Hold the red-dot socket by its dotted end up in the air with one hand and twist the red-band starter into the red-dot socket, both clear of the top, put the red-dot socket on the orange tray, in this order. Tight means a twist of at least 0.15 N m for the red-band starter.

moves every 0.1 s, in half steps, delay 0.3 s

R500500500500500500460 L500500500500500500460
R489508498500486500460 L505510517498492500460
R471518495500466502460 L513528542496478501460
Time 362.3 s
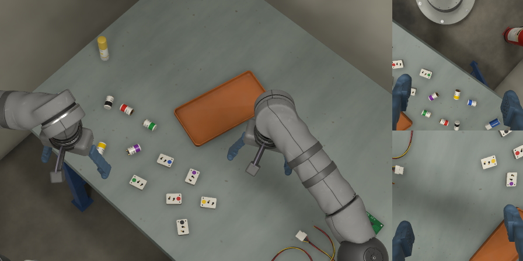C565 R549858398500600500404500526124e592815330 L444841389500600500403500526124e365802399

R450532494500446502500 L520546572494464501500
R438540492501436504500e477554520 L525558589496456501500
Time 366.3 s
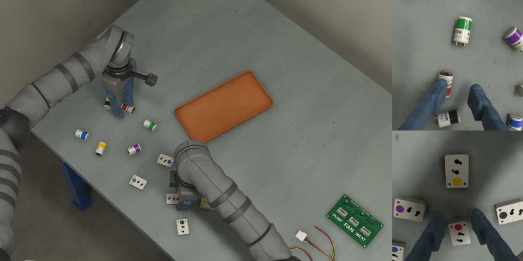C565 R504908392492600500502500400037e562868333 L462904456501598481449485415030e404835407

R500506500e493510495 L511506516511500494500
R500506500 L511516516515500491500
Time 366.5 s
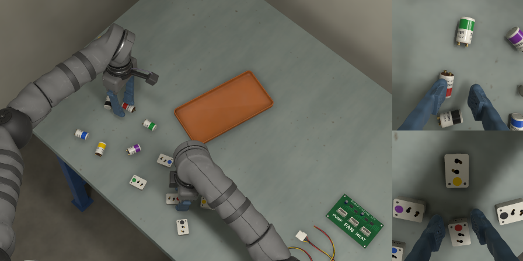C565 R503908392492600500502500400037e562868333 L463904457501598481449484415031e406834407

R500506500 L506524513515500491500
L503526508515500491500
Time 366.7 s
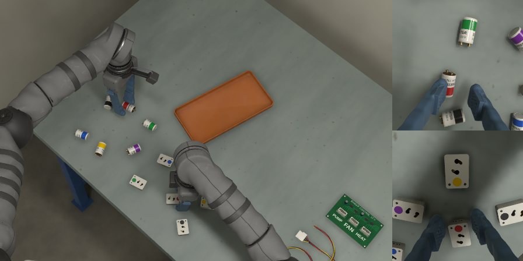C565 R503909392492600500502500400037e562869332 L463904458502598483449486415031e406834407

R500504500 L503524504515500491500
hold
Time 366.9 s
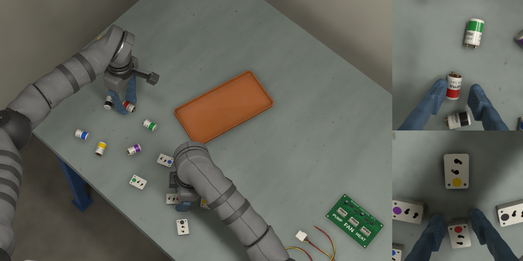C565 R503909392492600500502500400037e561870332 L464906459505599488448492415031e404837407

R500502500
hold
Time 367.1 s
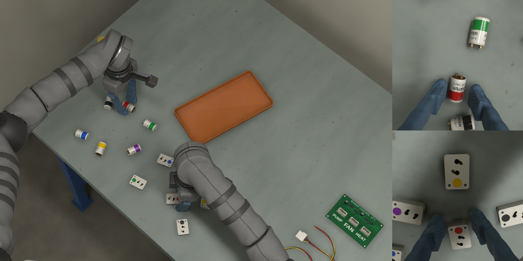C565 R503910392492600500502500400037e561870332 L465909460507599493448497414031e401839406

L500500500
hold
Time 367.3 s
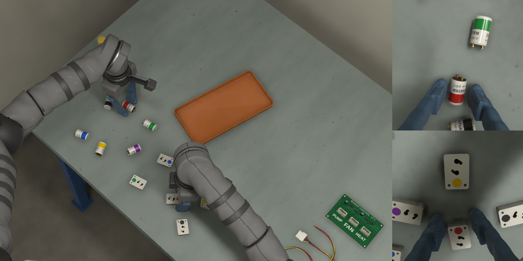C565 R503910392492600500502500400037e561870332 L465909460508599495448500414031e400840405

R500500500500500500463 L500500500500500500470
L500500500500498498500
L500500502
hold
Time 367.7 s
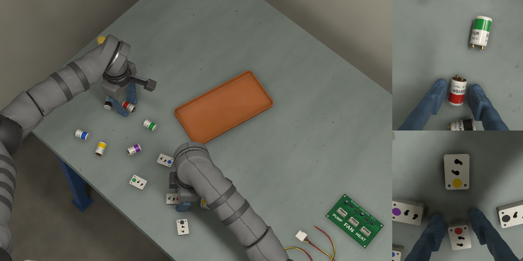C565 R503910392492600500502500400037e560870332 L465909460509599495448500414031e399840405

hold
hold
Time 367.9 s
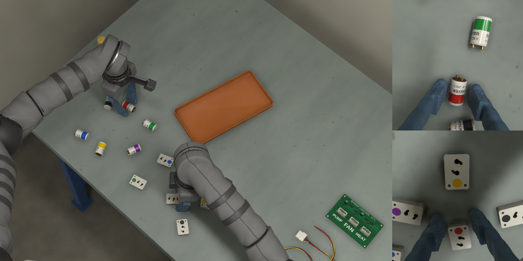C565 R503910392492600500502500400037e560870332 L465909460509599495449500414029e399840405

hold
R500494500 L500496500
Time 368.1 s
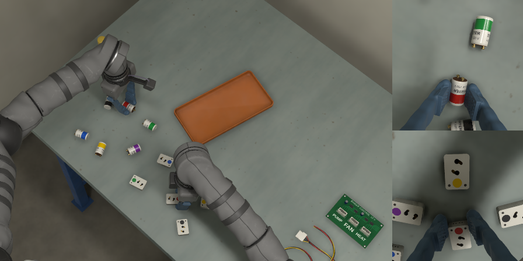C565 R503910392492600500502500400027e560870332 L465909460510599495449500414019e399841405

R500486500 L500486500e500500500
R500464500 L500464500
R500448500500502500500 L500448500500498500500
R500450502504514497500 L500448498493486497500
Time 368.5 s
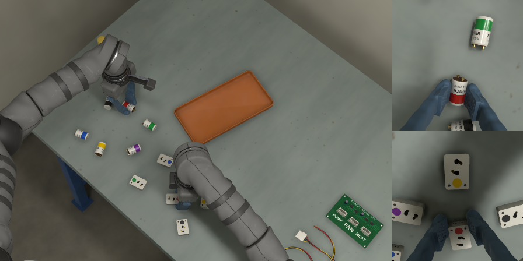C565 R503910392492600500502500400027e561870332 L465909460510599495449500414019e399841405

R499466504509526494500 L501460494485472494500
R497480509513534492500e505488507 L502470489479462493500
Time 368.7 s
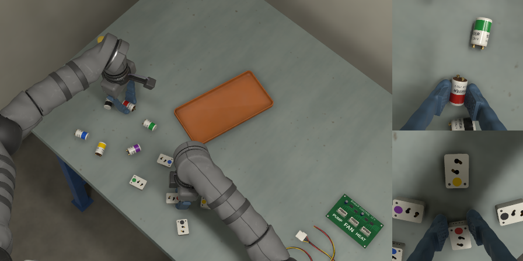C565 R503906392492600500502501400027e563866334 L465906460510599495449500414019e398839406

R496484511517536491500 L504472487477460494500
R492486513517538493500 L503472483477458494500
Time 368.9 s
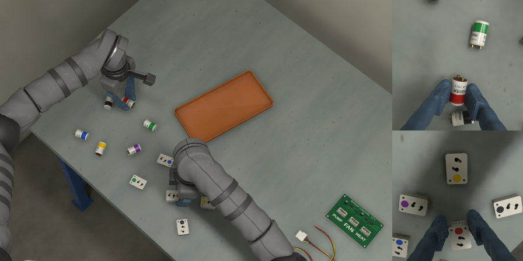C565 R503903392492600501500501400027e564864335 L465902460510599494451500413019e398838406

R490486516519538493500 L503470481477458494500
R487488518519538495500 L504470475475458496500
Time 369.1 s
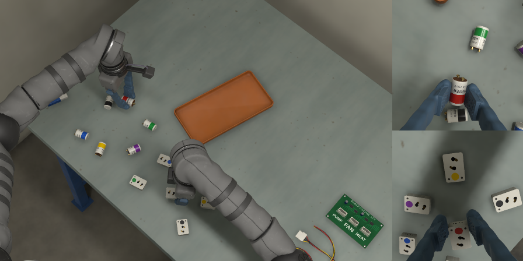C565 R503901393495600506490505401027e565863336 L465899459513599490461496408019e398837406

R485488521519536495500 L506468473475460496500
R484488523520536497500e480496515 L507468468473460498500
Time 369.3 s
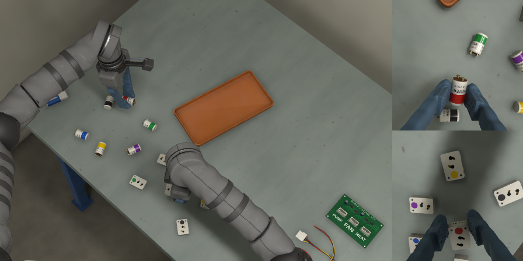C565 R503899394499599511479511403027e564862336 L465897458516597485472490404019e398837406

R482488525522536498500e476498516 L507466468473462498500
R480488528522538498500e474500515 L506466464472462501500
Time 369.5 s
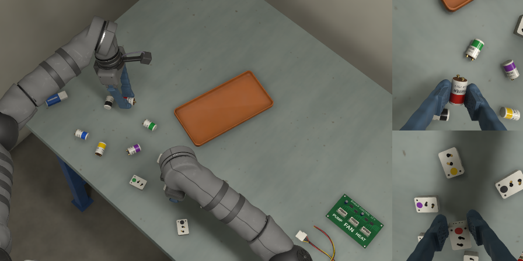C565 R501898396503598518465518408027e563860338 L466893455521595479488481403019e397836406

R480488528524536498500 L506466464470462501500
R478490528524536500500 L506468463470462503500
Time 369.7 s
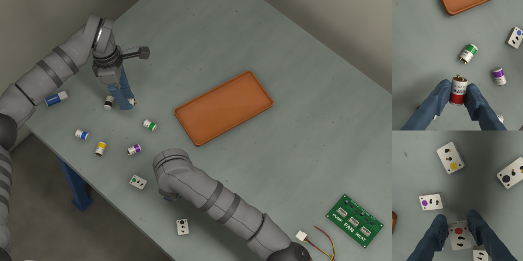C565 R500897397506597522458522412027e563860339 L466891453524594476496476403019e396836406

R479490530525536502500 L507468460470462503500e491516493
R477490530525534502500 L509468458468464503500
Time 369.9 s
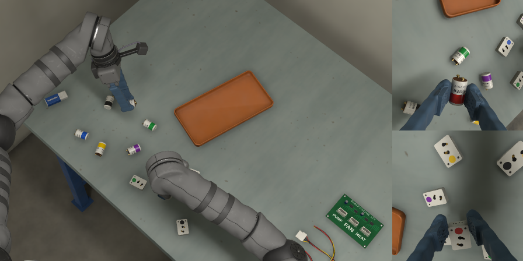C565 R499896400509596528449528419027e561860340 L467888450527592471507468406019e396837406

R477488530525534502500 L509468458468464503500
R475488531525534504500 L509470458466466506500
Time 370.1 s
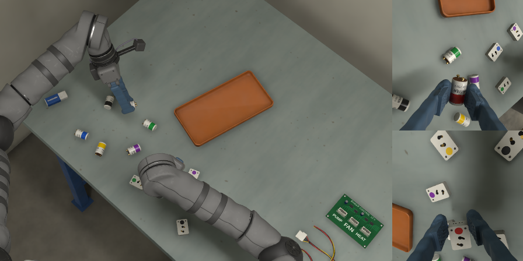C565 R497895402513593533440534427027e558860342 L467885447530589466519460410019e395837406

R475490531527534506500 L509470458467466508500
R475490531527532506500 L509472460467466508500
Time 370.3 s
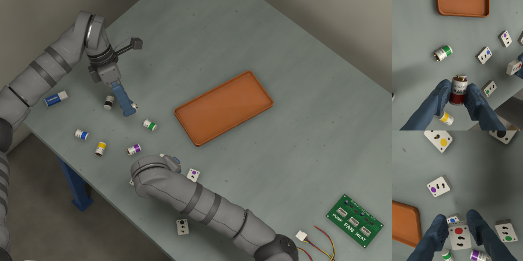C565 R495895405516591539433538437027e555860343 L468883444533586462529452417019e394839405

R476492528528532508500 L509474460467466508500
R476490528528530508500 L509478460465468508500
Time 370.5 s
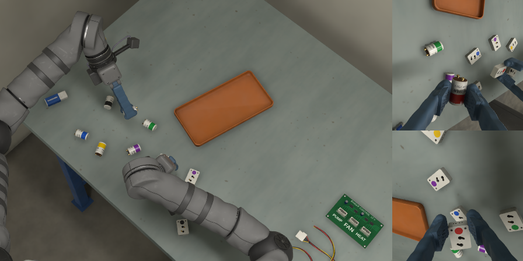C565 R492893408520587545425543450027e551860345 L469879439537582456540443428019e392841404

R478490526530530507500 L509480460465470510500
R478490526530530509500 L510484462463470510500
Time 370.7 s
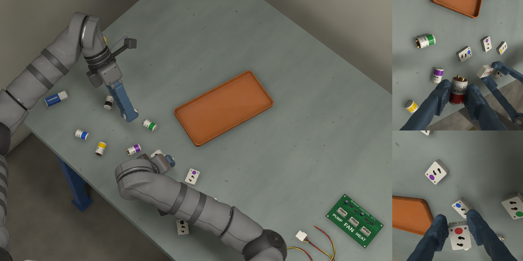C565 R491893410523585548421545458027e549861346 L470877437539579453547439436019e392842404

R478488524530530509500 L510486464464470512500
R479490522530528511500 L510488466464472512500
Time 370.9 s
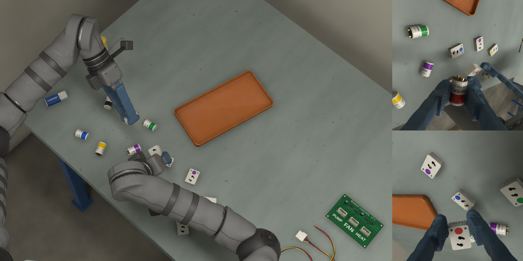C565 R489892413525581553416546470027e546861346 L470875433542575450554435447019e391844403

R479488520532526511500 L513492467462474513500e510536486
R483490517532526511500 L513496471462474513500
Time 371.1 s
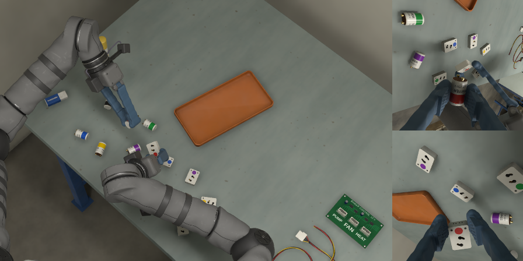C565 R487891415529577557413546482027e542863347 L471874430544571446561431460019e391846402

R484488515530524511500 L512500474462474515500
R484484513526520510500 L510504478462476517500
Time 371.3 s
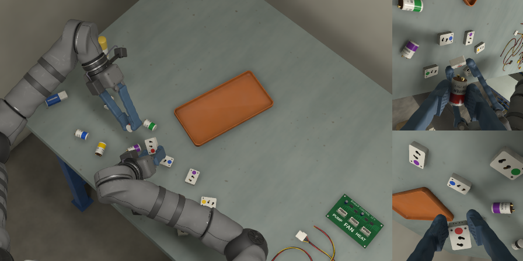C565 R485890417532573561411544494027e539864347 L472873427547567442566430473019e391848401

R483482509520514509500 L511508480464478516500
R487486506 L513518484470484513500
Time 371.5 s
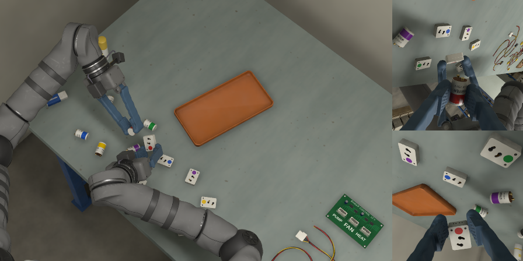C565 R483889419535566566409540508027e535866346 L474872423550560438572431490019e392853399

L512522488479488508500
L511518490
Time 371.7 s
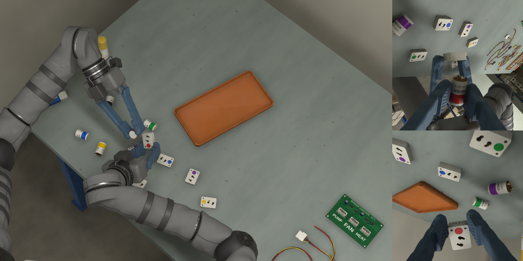C565 R482888420537563568408537515027e533866346 L474872422551557436574433500019e393854398

L505510495
hold
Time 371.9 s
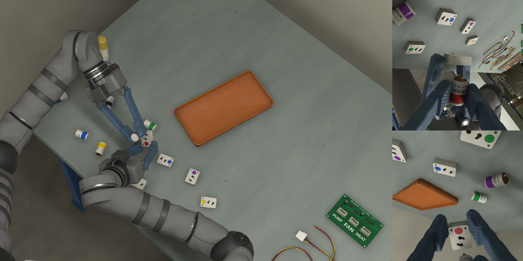C565 R481887421538561570408535519027e532867346 L475873420553553433577437511019e394857397

hold
hold
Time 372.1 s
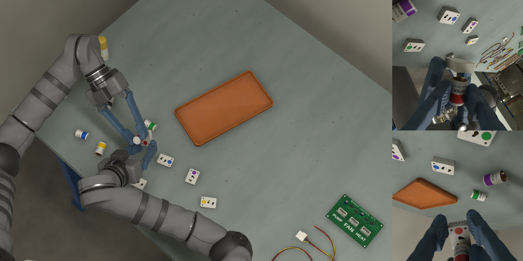C565 R480886421538561570408534520027e531867346 L476875419553550432578439516019e395859396

L500502502500500502500
L501504504501502504500
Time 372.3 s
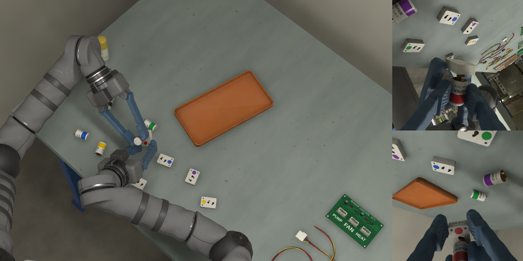C565 R480886421538561570408534519027e531867346 L477876419554550432578439516019e395859396

L501504506501504504500
L501504506
L503504506
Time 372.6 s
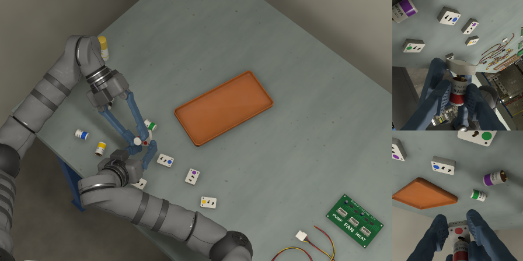C565 R480886421538561570408535519027e531867346 L476876419553550432578439516019e395859396

L503504504
L503506504
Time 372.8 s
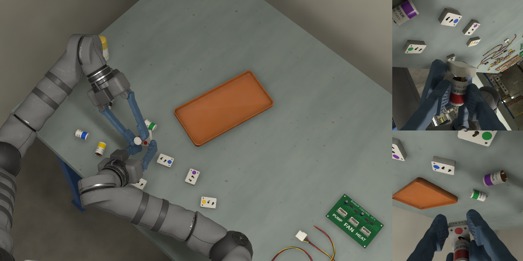C565 R480886421538561570408535519027e531867346 L477876420552551431579440515019e395858397

L503506504
L503506506
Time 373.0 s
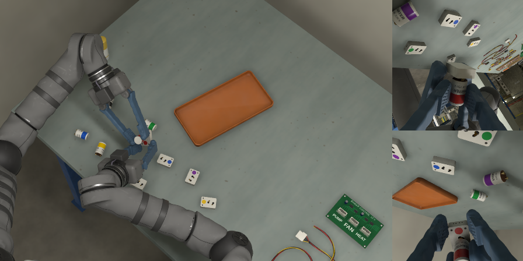C565 R480886421538561570408535519027e531867346 L477877420551551431579440515019e396857398

L503504506
hold
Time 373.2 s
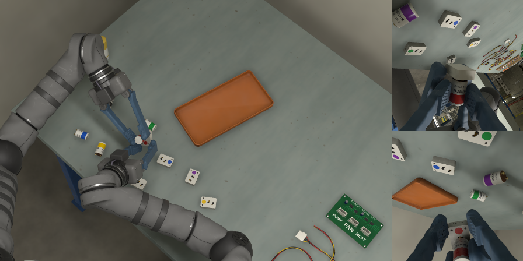C565 R480886421538561570408535519027e531867346 L477877420551551431579440515019e396857398

L501502504
hold
